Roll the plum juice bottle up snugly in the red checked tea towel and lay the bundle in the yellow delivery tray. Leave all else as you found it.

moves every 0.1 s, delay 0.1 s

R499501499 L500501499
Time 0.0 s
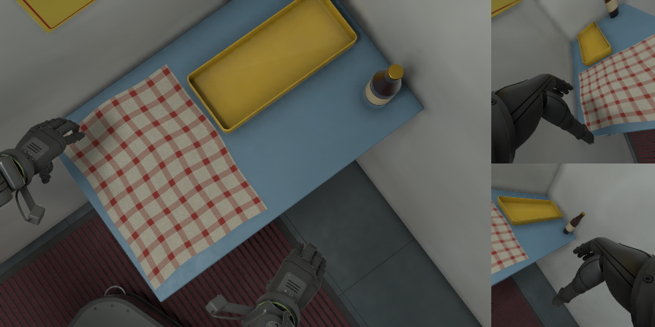C582 R518758243500600500556500583080t513490603i518589604m503590605r489590602l476588586e538703156 L422779292500600500444500417081t513510603i518411604m503410605r489410602l476412586e341753243

hold
R496502501501500501500
R492504505504500502500 L499500499
R485506510506499503500e499512505 Le502498503
R478508515509499505500e498519507
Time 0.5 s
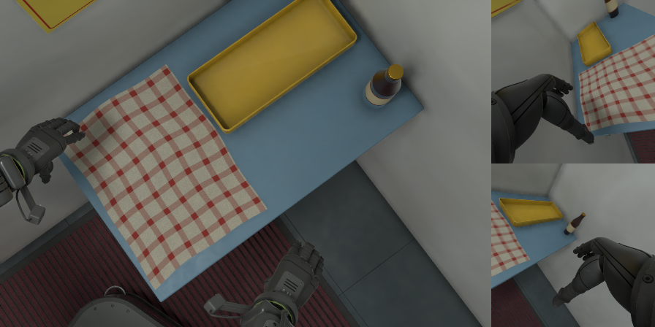C582 R516759245498600503556499583080t513490603i518589604m503590605r489590602l476588586e538705157 L422779292500600500444500417081t513510603i518411604m503410605r489410602l476412586e341753243

R471510518512499507500e496528509
R465510522515500510500e495535508
R459510524518501513500e492539510
R455509525521502517500e490547506
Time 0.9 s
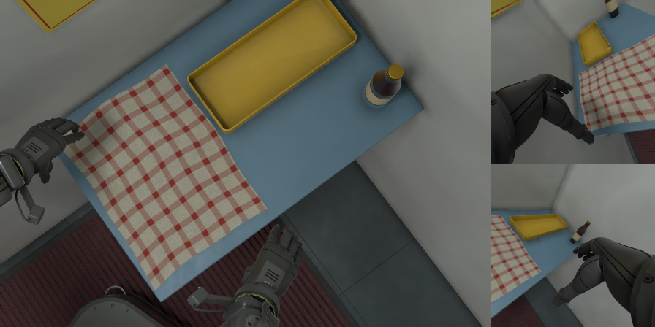C582 R506762252489598517555492583080t513490603i518589604m503590605r489590602l476588586e537715159 L422779292500600500444500417081t513510603i518411604m503410605r489410602l476412586e341753243

R453506524524504520500e486553504
R455503522526507523500e481560500
R459499519527510526500e476565495
R467496515528513529500e470568489
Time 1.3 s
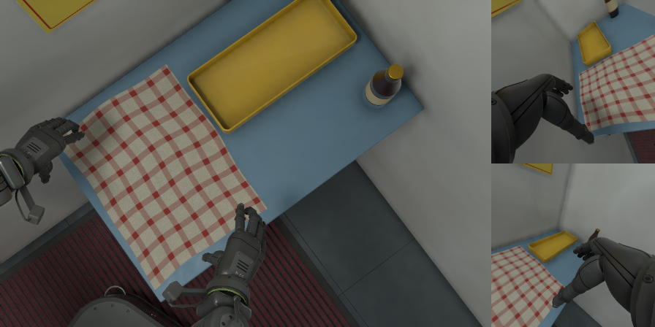C582 R492763260471588539561486578080t513490603i518589604m503590605r489590602l476588586e533728161 L422779292500600500444500417081t513510603i518411604m503410605r489410602l476412586e341753243

R478494509528516531500e464570482
R493495502528520532500e458570474
R509499493527524532500e452568466
R525505483526528531500e446563458
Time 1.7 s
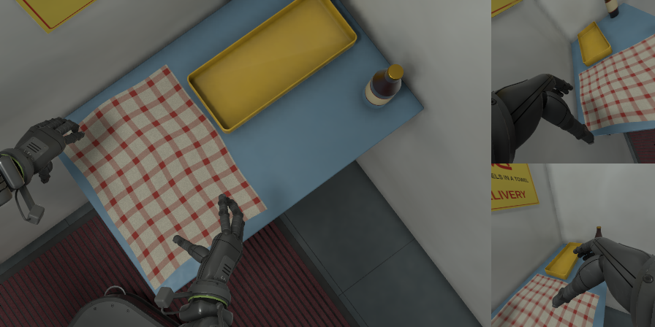C582 R485759264455555571581491559080t513490603i518589604m503590605r489590602l476588586e519756153 L421779292500600500444500417081t513510603i518411604m503410605r489410602l476412586e341753243

R539513471524532528500e440557451
R551522458521535525500e436548445
R558532444518537521500e433539441
R562540430514537516500e431529438
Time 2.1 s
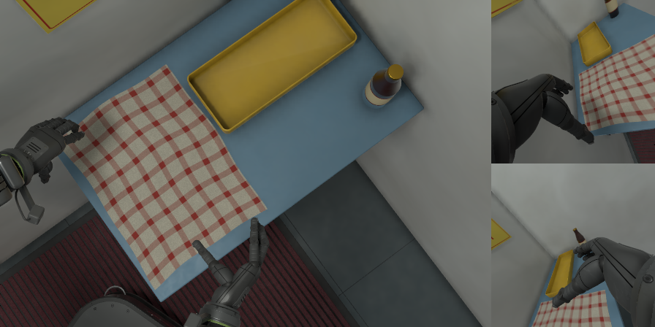C582 R497762256469527591595505531080t513490603i518589604m503590605r489590602l476588586e505770140 L421779292500600500444500417081t513510603i518411604m503410605r489410602l476412586e341753243

R561546418510537511500e431519437
R557549407505536507500
R550548400501534503500
R542545395498530500500
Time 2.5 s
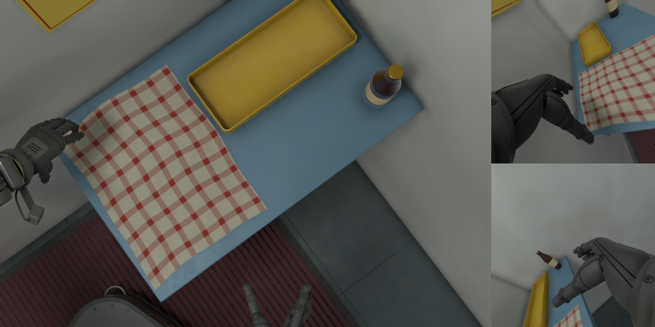C582 R520777227508515599598517490080t513490603i518589604m503590605r489590602l476588586e479777114 L421779292500600500444500417081t513510603i518411604m503410605r489410602l476412586e341753243

R534540395495527497500e444484446
R526534398493523495500e450479451
R519526405492520494500e457476457
R513520415491516494500e462476464
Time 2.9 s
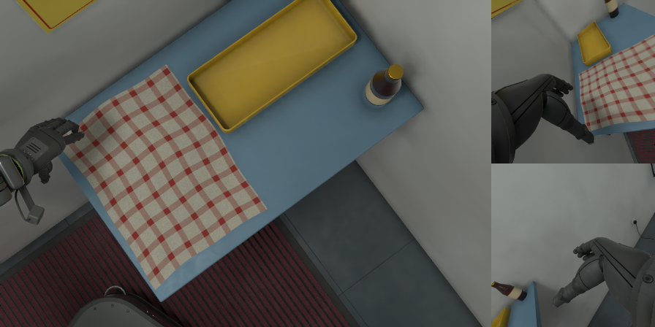C582 R531789195534520592592511464080t513490603i518589604m503590605r489590602l476588586e462771097 L421779292500600500444500417081t513510603i518411604m503410605r489410602l476412586e341753243

R509514427491513494500
R506510440492509495500
R504507454493507496500
R502504468
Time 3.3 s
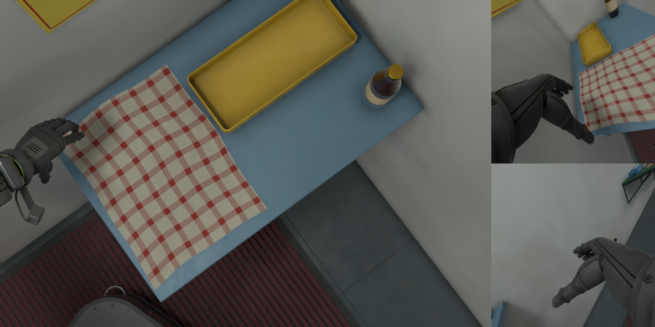C582 R534792175545526586588503453080t513490603i518589604m503590605r489590602l476588586e454766090 L421779292500600500444500417081t513510603i518411604m503410605r489410602l476412586e341753243

R501503482
hold
hold
hold
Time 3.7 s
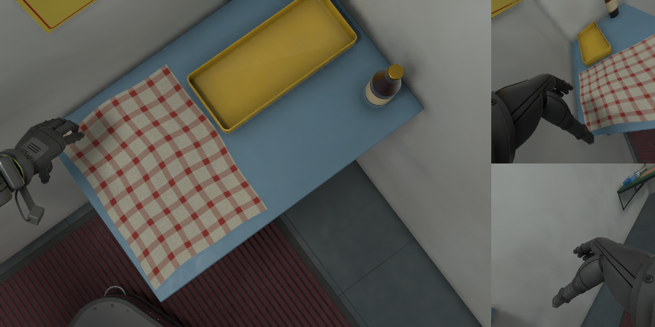C582 R534793169547527584587500451080t513490603i518589604m503590605r489590602l476588586e451763087 L421779292500600500444500417081t513510603i518411604m503410605r489410602l476412586e341753243

hold
hold
R499502498
R499503498
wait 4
B501498503
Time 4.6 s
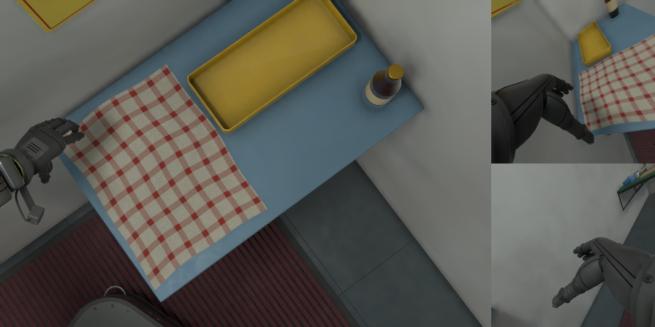C582 R534793169547527584587500451080t513490603i518589604m503590605r489590602l476588586e451763087 L421779292500600500444500417081t513510603i518411604m503410605r489410602l476412586e341753243

B504492510
B508484521
B512476531
B516469541
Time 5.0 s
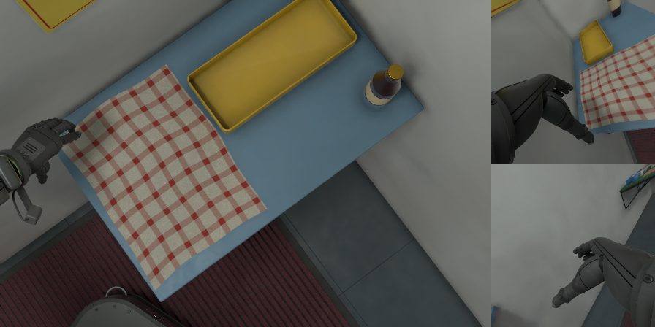C582 R537793174544527585589500454080t513490603i518589604m503590605r489590602l476588586e460763089 L420779292500600500448500415081t513510603i518411604m503410605r489410602l476412586e343753238

B520463549
B523457557
B526452565
B529447571
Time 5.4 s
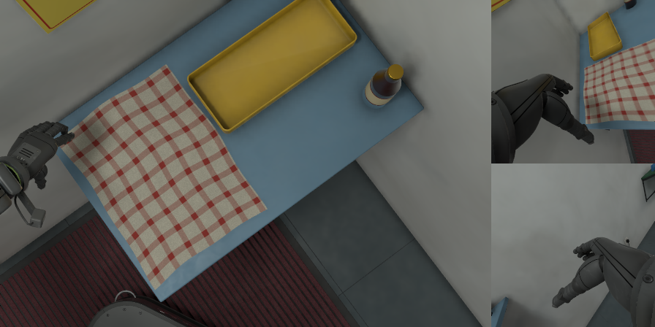C582 R551793190531527591595500468080t513490603i518589604m503590605r489590602l476588586e489763096 L418779290500600500461500408081t513510603i518411604m503410605r489410602l476412586e349753225

B532443576
B534440580
B535438584
B536437585
